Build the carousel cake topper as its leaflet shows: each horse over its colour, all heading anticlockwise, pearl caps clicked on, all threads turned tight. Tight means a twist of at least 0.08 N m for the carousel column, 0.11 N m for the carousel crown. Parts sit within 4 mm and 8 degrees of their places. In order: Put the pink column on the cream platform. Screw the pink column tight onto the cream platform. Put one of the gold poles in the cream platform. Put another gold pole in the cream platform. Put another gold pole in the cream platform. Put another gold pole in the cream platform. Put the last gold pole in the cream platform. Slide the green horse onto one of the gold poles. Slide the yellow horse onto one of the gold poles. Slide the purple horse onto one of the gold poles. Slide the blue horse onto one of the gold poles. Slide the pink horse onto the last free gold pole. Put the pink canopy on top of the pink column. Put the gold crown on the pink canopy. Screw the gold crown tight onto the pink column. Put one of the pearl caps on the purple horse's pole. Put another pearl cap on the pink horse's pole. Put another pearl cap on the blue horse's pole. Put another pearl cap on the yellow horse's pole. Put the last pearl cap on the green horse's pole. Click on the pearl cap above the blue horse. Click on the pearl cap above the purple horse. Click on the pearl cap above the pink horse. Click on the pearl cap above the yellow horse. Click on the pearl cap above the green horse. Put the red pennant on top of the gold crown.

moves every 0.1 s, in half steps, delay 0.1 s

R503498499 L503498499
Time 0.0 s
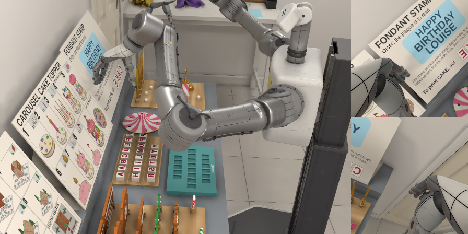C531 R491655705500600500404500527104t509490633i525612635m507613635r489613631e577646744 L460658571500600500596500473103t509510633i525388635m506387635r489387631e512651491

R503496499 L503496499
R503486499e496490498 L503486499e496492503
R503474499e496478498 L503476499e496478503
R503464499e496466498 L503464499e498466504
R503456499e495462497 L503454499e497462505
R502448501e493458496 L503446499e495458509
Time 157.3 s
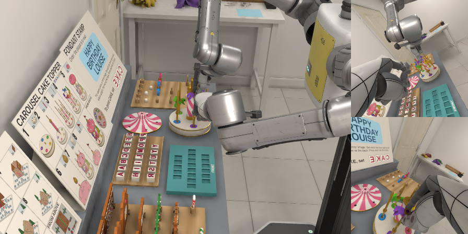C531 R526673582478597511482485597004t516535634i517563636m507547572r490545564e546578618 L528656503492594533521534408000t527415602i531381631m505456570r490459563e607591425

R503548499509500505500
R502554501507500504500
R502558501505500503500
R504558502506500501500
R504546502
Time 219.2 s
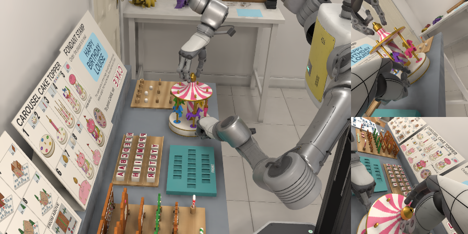C531 R523663596500600500423500436035t514525634i526576635m507576636r489543571e566573686 L535711564484593532543536417000t527415602i531381631m505456570r490459563e574655444

Rt501505500i499495500m500494500
Rt501505500 Li500504501
Rt501505500i500495500m500494500
Rt501504500i500495500m500494500 Li500505501
Rt501504500i500495500m500494500
Rt500500499i500499500m500498499
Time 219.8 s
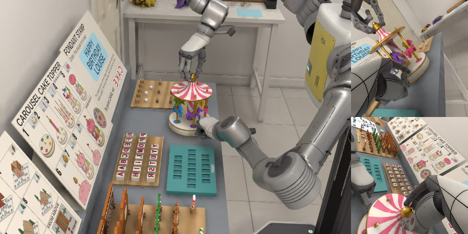C531 R523663596500600500423500436022t515531635i525569636m507568636r489543571e566573686 L535711564484593532543536417000t527415602i531381630m505456570r490459563e574655444

Rt500505499i500498499m500497498 Li499506502
Rt501510497i500496498m500496497r500500497 Li499507503
Rt501511498m500495498
R504500500500504500500t501510498i499495499r500500497
R504500500501532498500t501510498m500494498r500500497e488494480
R504500500501566498500t501509498r500500497
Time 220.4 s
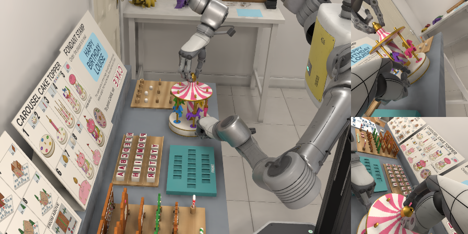C531 R523663596500600500421500438020t516532634i526569635m507568635r489543568e566573685 L535711565484593532543536417000t527415602i531381631m505456570r490459563e574655444

R503498499502592501500t500509498r500500497
R503498499501608503500t500508498r500501497
R503500499501616503500t501509498r500501497
R503498499504618502500e446492381
R502498501504618500500t501509498r500501498
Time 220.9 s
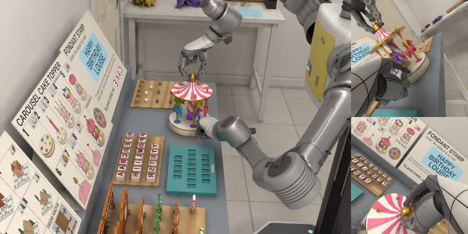C531 R523663596501600499401501510020t516532634i526569636m507568636r489544563e558570670 L535711564484593532543536417000t527415602i531381631m505456570r490459563e574655444

R502500501504618500500
R502500501502618501500e465522410
R502500501502618501500t501509497r500501499
R502498501502618501500
R502500501501618498500
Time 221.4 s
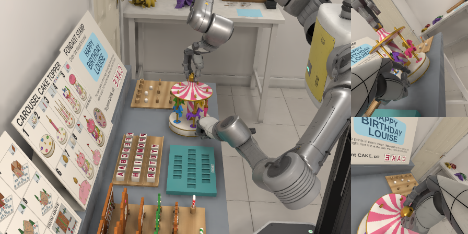C531 R523663596499600499458500591020t516532634i526569636m507568636r489545561e549573646 L535711564484593532543536417000t527415602i531381631m505456570r490459563e574655444

R504500502501618498500
R504500502500618500500
R504498502500616500500
R503498504498616499500
R503500504498616499500
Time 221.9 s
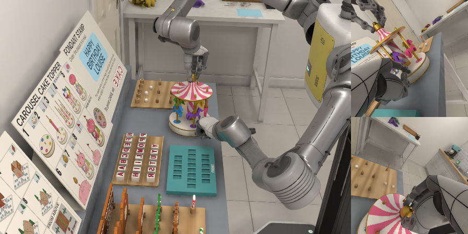C531 R523663596500600501565500576020t516532634i526569636m507568635r489546561e543586645 L535711564484593532543536417000t527415602i531381631m505456570r490459563e574655444

R503500504500616500500
R502498501499616502500
R504498502497616501500 Li499507503
R503498504497616501500e528508591
R503498504497616501500t501510498m499497499r500501499
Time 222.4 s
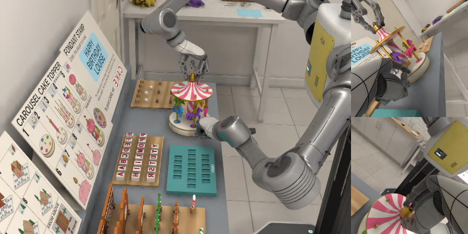C531 R523663596500600501598500482020t515531634i526568635m507567635r489546561e546591663 L535711564484593532543536417000t527415602i531381631m505456570r490459563e574655444

R504498502497616501500
R503498504496616503500e555482591 Li499506502
R503498504496616503500
R504498502498616504500
R504500502498618504500
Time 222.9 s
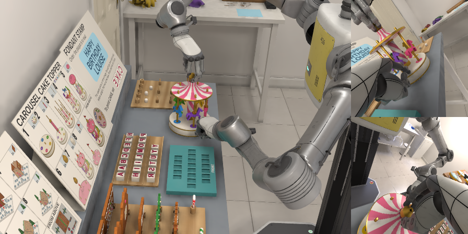C531 R523663596501600502535501406020t515531634i525568635m506567635r489547560e559585684 L536711564484593532543536417000t527415602i531381631m505456570r490459563e574655444

R504500500498616504500
R504498500498600504500 Li500507502
R504498500498570504500
R504498500499540502500
hold
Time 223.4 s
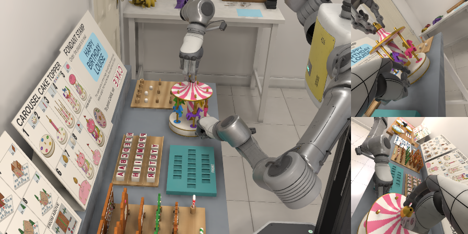C531 R523663596501600500454500411020t515531634i525568635m506567635r489547560e568564680 L535711564484593532543536417000t527415602i531381631m505456570r490459563e574655444

R504498500501502503500
Rt501510498
Rt501510498
Rt500506499i500497499m500498499
Rt500501500i500499500m500499500
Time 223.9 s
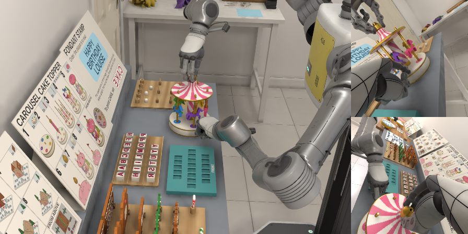C531 R523663596500600500451500413022t515530635i526569636m506568636r489547560e569562679 L535711565484593532543536417000t527415602i531381631m505456570r490459563e574655444

Rt500499500i500501500m500501500 Li499506502
hold
Rt500499500i500501500m500501500
Ri500502500m500501500
Rt499496500i500505500m500505500
Rt499494499i500507500m500509499r500498505
Rt499495500i500505500m500507500r500497507
Rt500499500r500497507
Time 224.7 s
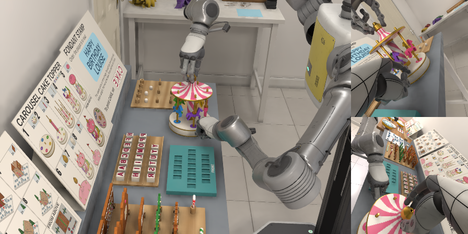C531 R523663596500600500451500413034t514525634i526575636m506575635r489545562e569562679 L535711565484593532543536417000t527415602i531381631m505456570r490459563e574655444

Rt500501500m501500500r500499506 Li499507503
Rr500500505
R502500501500482500500
R502500501500444500500
R500500504500412500500e467618555
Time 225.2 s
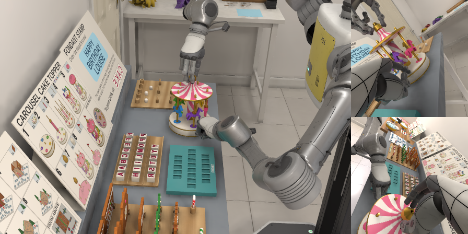C531 R524663595500600501466501406035t514525634i526576636m507576635r489544571e567570684 L536711564484593532543536417000t527415602i531381631m505456570r490459563e574655444

R498500508498400499500
R499500502499398497500
R501500498499398497500
R502498496499398497500 Li500507502
R503500499501396498500 Li500507502
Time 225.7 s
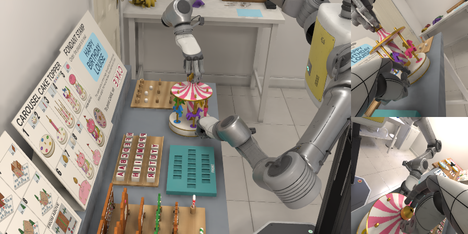C531 R523663596500600500552500415035t514525634i526576636m507576635r489544571e556589681 L535711565484593532543536417000t527415602i531381631m505456570r490459563e574655444

R502500501500396500500
R503500499501398498500e451512410 Li499507502
R503498499503398499500
R501498498504396500500
R501498498502398501500
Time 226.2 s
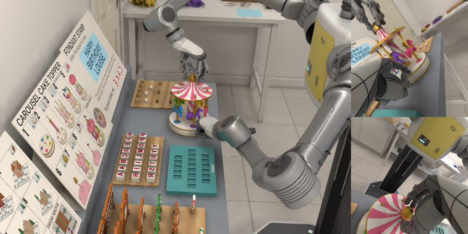C531 R523663596500600499599500488035t514525634i526576636m507576635r489544571e545592661 L535711565484593532543536417000t527415602i531381631m505456570r490459563e574655444

R503498499502398501500
R504498502503410499500
R504498502504434500500
R502498501502462501500
R501500503502482501500e499492484
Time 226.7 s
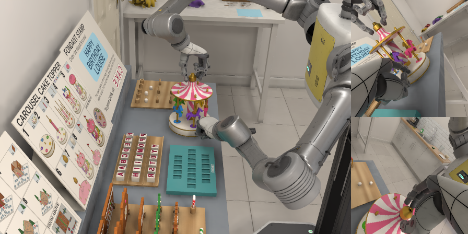C531 R523663596500600500585500552035t514525634i526576636m507576635r489544571e542590649 L535711564484593532543536417000t527415602i531381631m505456570r490459563e574655444

R503500504
hold
hold
Rt501503500i500496500m500497500 Li499508503
Rt501505500i500494500m500495500
Ri500494500
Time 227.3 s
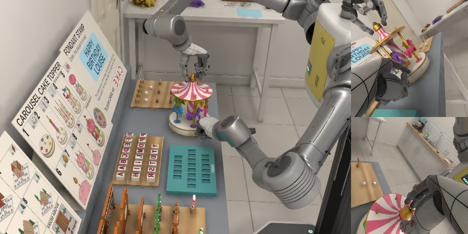C531 R523663596500600501584500554032t515526634i526574636m507575635r489544571e542589648 L535711565484593532543536417000t527415602i531381631m505456570r490459563e574655444

Rt501504500i500494500m500495500
Rt501504500i500494500m500495500
Rt500499500i500499500m500495500
Rm500495500
Rt501506499i499495499m500498500
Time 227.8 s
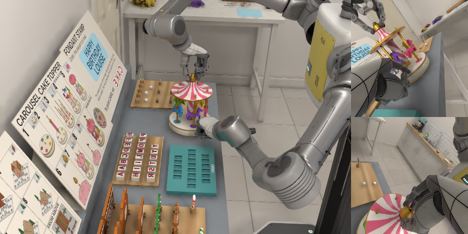C531 R524663596500600501584500554023t515529634i526569636m507568636r489544571e543589648 L535711565484593532543536417000t527415602i531381631m505456570r490459563e574655444

Rt502517496i499489497m499494497r500500498
Rt502524493i498486496m499491495r500500497
R502500501500520500500t502522493r500500497
R501498503499564502500t502521493m500491496r500500497
R501498503499600502500t502521494i497487496r500500497
R503498504497614501500t502522493i497485495r500500497e517516576 Li499509503
